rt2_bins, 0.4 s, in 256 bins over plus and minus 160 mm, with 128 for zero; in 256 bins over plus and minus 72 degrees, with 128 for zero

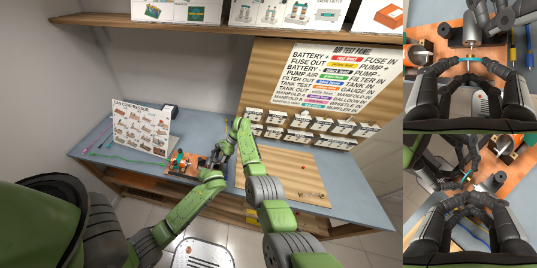R 524 31 93, -34 37 -86, 73 68 1, 0, tips 18 -5 146, 18 7 146, -18 6 146, -18 -7 146. L 457 77 53, 51 22 -83, -1 -96 -27, 39, tips 18 28 146, 18 -27 146, -18 -5 145, -18 5 145. Base. Camera 105 19 772, 66 15 -74, 23 -97 0

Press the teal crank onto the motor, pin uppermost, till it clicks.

0 128 128 128 128 128 128 255 128 127 128 128 128 128 128 129 128 128 127 128 129 127 127 128 128 128 206 128 128 128 128 128 128 128 128 128 128 128 128 128 128 128
